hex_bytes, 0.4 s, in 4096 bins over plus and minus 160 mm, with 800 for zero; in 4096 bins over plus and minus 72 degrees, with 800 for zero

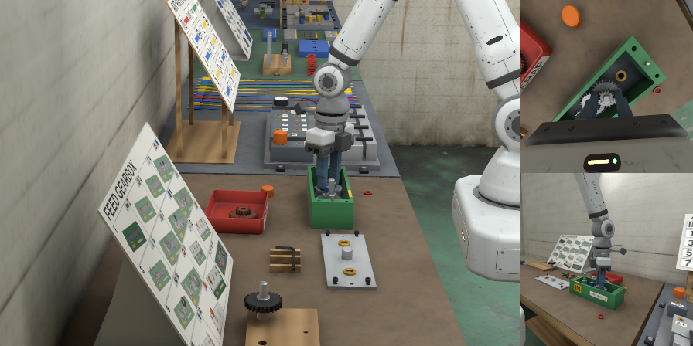R 153 616 1744, 0 100 0, 67 0 74, 30. Base. Camera 672, 0 33 95, 100 -1 0

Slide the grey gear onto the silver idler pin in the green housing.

8027FF80E800800800964800800800
